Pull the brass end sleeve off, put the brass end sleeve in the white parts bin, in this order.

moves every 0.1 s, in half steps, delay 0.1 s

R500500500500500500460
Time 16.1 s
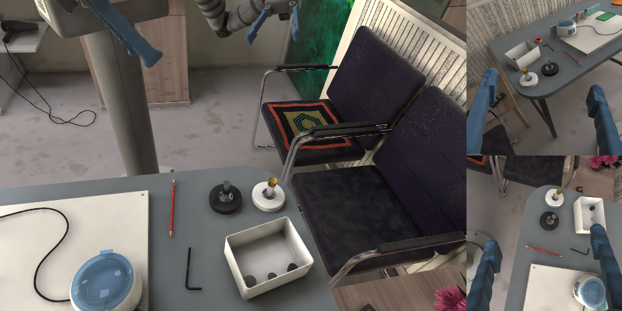C547 R463570369560580502545468417124e363556326 L531589440473536411415534540124e497620535

R505506498500500500460
R512514496503502499460
R529530492506504496500
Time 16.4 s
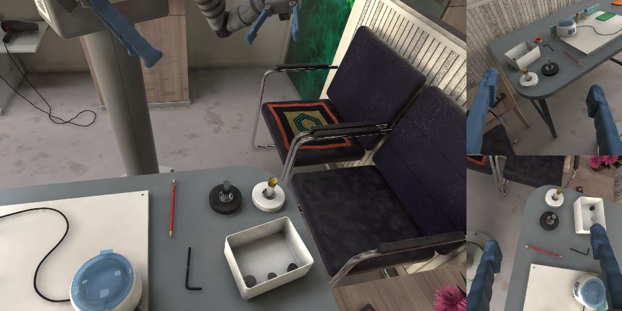C547 R463570369560580502545468417124e363557326 L531589440473536411415534540124e497620535

R546548488510506496460
R563568482514508493460
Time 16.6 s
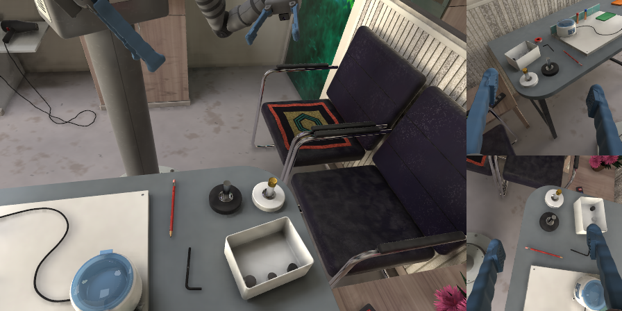C547 R466573368561579502544469416089e364560326 L531589440473536411415534539124e497620535

R575582479516510492477
R581588477517510490500
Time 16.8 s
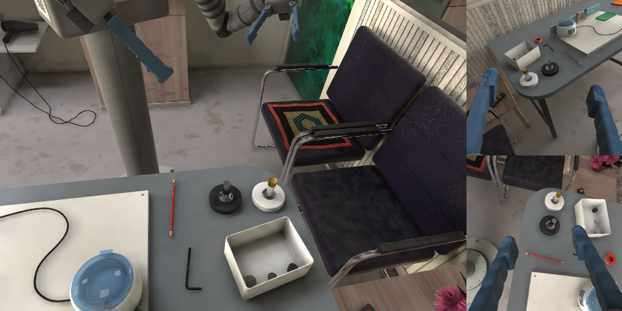C547 R472579367562578505541472413060e366566327 L531589440473536411415534539124e497620535

R583590477517510490500
R584592478517512490500
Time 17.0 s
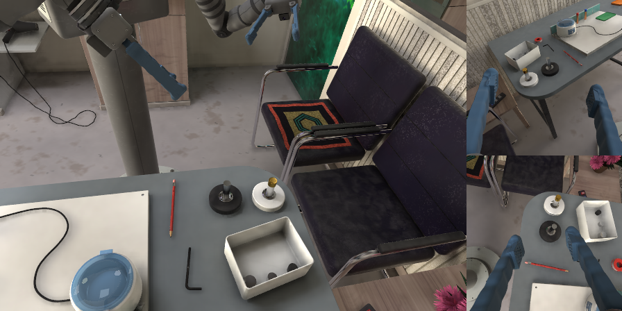C547 R479587365565576507538476411060e368573329 L531589440473536411415534539124e497620535

R586592479517512490500
R585592481517512490500
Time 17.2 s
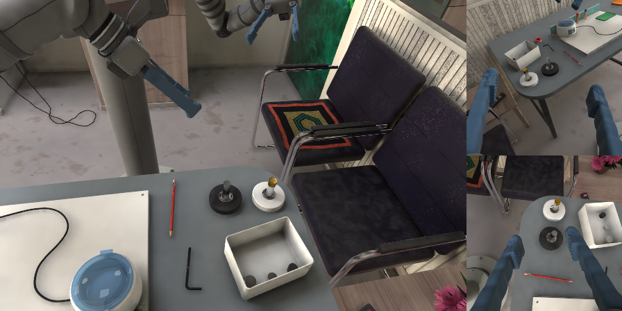C547 R487595363567574509534480408060e371580332 L531589440473536411415534539124e497620535

R585592481515512489500
R585592482515512489500
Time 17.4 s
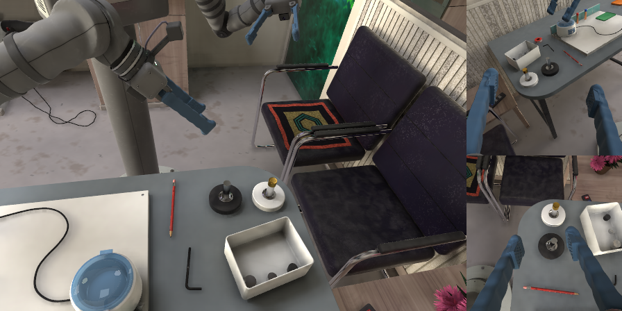C547 R494603361569571511531484406060e374587335 L531589440473536411415534539124e497620535

R585592482515510489500
R584592484516510492500e544572550
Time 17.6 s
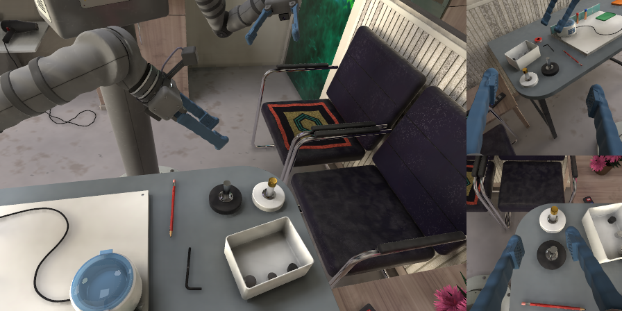C547 R502611359572569512527488405060e378593338 L531589440473536411415534539124e497620535

R583592486515510491500e547568554
R582588490515510491500
